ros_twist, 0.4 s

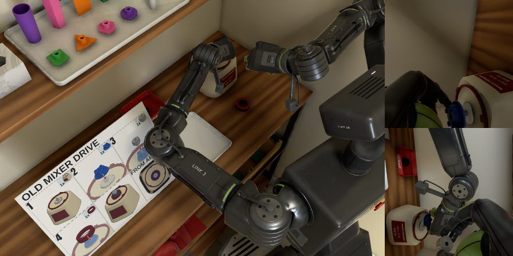R 393 -50 354, 44 -47 -76, 74 67 1, 17, tips 14 30 124, 24 62 125, 6 61 125, -10 43 56, -22 42 51. L 607 -66 194, 65 -10 -76, 15 99 0, 16, tips 16 -25 124, 15 -67 125, 7 -45 63, -10 -42 56, -22 -41 51. Base. Camera -97 528 1144, 45 -32 -84, -56 -83 1

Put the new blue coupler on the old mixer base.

right_twist: {linear: {x: 0.000, y: -0.003, z: 0.000}, angular: {x: 0.00, y: 0.00, z: 0.00}}
right_gripper: {position: 0.002}
right_thumb: {thumb_x: 0.000, thumb_y: 0.000, thumb_z: 0.000}
right_index: {index_x: 0.000, index_y: 0.000, index_z: 0.000}
right_middle: {middle_x: 0.000, middle_y: 0.000, middle_z: 0.000}
right_ring: {ring_x: 0.000, ring_y: 0.000, ring_z: 0.000}
right_little: {little_x: 0.000, little_y: 0.000, little_z: 0.000}
left_twist: {linear: {x: 0.111, y: -0.080, z: -0.027}, angular: {x: 0.01, y: 0.01, z: 0.00}}
left_gripper: {position: 0.000}
left_thumb: {thumb_x: 0.000, thumb_y: 0.000, thumb_z: 0.000}
left_index: {index_x: 0.000, index_y: 0.000, index_z: 0.000}
left_middle: {middle_x: 0.000, middle_y: 0.000, middle_z: 0.000}
left_ring: {ring_x: 0.000, ring_y: 0.000, ring_z: 0.000}
left_little: {little_x: 0.000, little_y: 0.000, little_z: 0.000}
cmd_vel: {linear: {x: 0.000, y: 0.000}, angular: {z: 0.000}}
